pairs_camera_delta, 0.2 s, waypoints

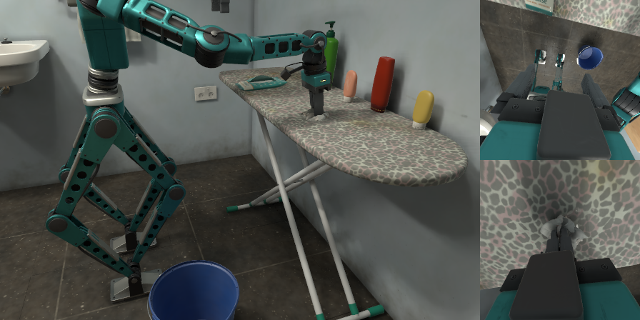R 241 -153 1062, 17 86 48, 26 43 -86, 7. L -65 -494 1112, 0 89 45, 33 43 -84, 94. Camera 1113, 0 -89 -45

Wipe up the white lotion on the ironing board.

R: position x=-3 y=-4 z=+7 rotation rx=+0.1 ry=+0.0 rz=+0.0 grip=-1
